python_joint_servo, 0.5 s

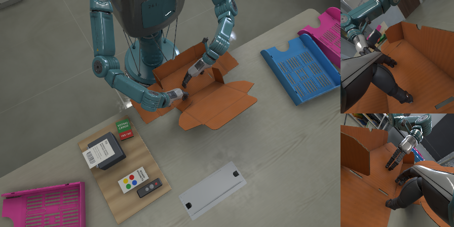R joints 61 30 -33 75 85 -85 -64, 576 -179 778, 1 12 -99, 6 99 12, 60, tips 15 9 125, 21 84 126, 4 85 125. L joints 62 11 -51 86 65 -76 -34, 519 -34 765, 1 -2 -100, -6 100 -2, 96, tips 15 10 123, 21 -106 124, 4 -106 125. Torso joints 181. Base. Camera 902 -425 1744, -28 18 -94, 55 84 0
right.servo_j([1.058, 0.528, -0.576, 1.306, 1.483, -1.489, -1.111])
right.gripper.move(0.060)
right.move_thumb(0.015, 0.009, 0.125)
right.move_index(0.021, 0.084, 0.126)
right.move_middle(0.004, 0.085, 0.125)
left.servo_j([1.085, 0.193, -0.894, 1.498, 1.126, -1.322, -0.588])
left.gripper.move(0.096)
left.move_thumb(0.015, 0.010, 0.123)
left.move_index(0.021, -0.106, 0.124)
left.move_middle(0.004, -0.106, 0.125)
torso.move(0.181)
base.move(0.000, 0.000, 0.000)

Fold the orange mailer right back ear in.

right.servo_j([1.002, 0.575, -0.558, 1.445, 1.499, -1.495, -1.050])
left.servo_j([1.085, 0.187, -0.908, 1.478, 1.124, -1.333, -0.596])
left.gripper.move(0.086)
left.move_thumb(0.015, 0.007, 0.123)
left.move_middle(0.007, -0.102, 0.127)
